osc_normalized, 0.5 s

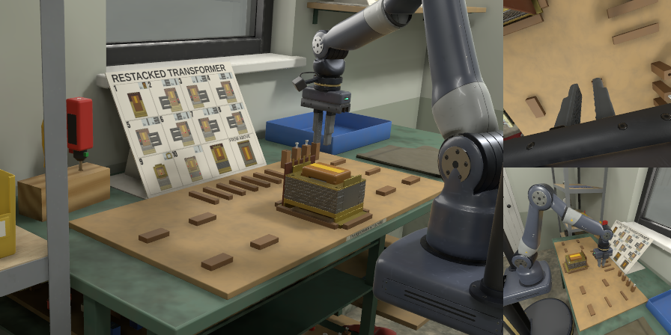R 494 -145 1005, 0 1 -100, 100 0 0, 18. Base. Camera -356 1169 1375, 60 -75 -28, -77 -64 6

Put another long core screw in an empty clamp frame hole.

[0.598, -0.361, -0.081, 0.000, 0.000, 0.000, 0.66, 0.000, 0.000, 0.000]
